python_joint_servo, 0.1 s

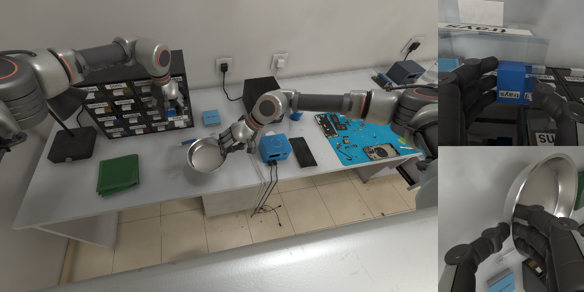R joints 70 47 -96 97 -81 48 130, 498 -110 128, 0 54 -84, 0 84 54, 0, tips 0 -9 144, 23 9 146, 0 6 146, -23 11 147. L joints 90 11 -109 51 -80 73 130, 680 73 180, 4 0 -100, -1 100 0, 30, tips 0 25 145, 23 -23 147, 0 -23 147, -23 -23 147. Torso joints 736. Camera 121 -13 706, 57 -10 -82, -18 -98 0
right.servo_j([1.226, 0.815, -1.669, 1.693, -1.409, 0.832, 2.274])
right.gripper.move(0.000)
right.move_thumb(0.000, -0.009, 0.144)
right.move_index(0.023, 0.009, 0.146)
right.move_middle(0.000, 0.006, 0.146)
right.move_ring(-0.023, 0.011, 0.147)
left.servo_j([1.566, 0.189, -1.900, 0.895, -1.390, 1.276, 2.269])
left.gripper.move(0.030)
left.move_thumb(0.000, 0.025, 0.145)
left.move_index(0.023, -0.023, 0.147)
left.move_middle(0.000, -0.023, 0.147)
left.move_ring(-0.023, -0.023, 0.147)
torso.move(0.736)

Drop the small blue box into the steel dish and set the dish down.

right.servo_j([1.226, 0.816, -1.669, 1.695, -1.409, 0.830, 2.275])
right.move_thumb(0.000, 0.016, 0.130)
right.move_index(0.023, -0.006, 0.140)
right.move_middle(0.000, -0.006, 0.140)
right.move_ring(-0.023, -0.009, 0.137)
left.servo_j([1.587, 0.198, -1.894, 0.912, -1.385, 1.293, 2.274])
left.gripper.move(0.016)
left.move_thumb(0.000, 0.022, 0.144)
left.move_index(0.023, -0.021, 0.146)
left.move_middle(0.000, -0.021, 0.146)
left.move_ring(-0.023, -0.022, 0.147)
